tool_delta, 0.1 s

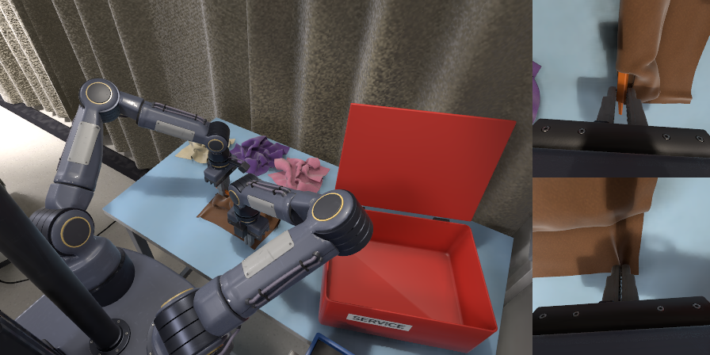R -50 852 565, 0 100 0, 83 0 -55, 2. L -139 833 752, 0 100 0, -56 0 -83, 14. Base. Camera 868, 0 72 70, 100 0 0

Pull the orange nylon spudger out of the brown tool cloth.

R500500500500500500498 L494500499500500500497 B500500500
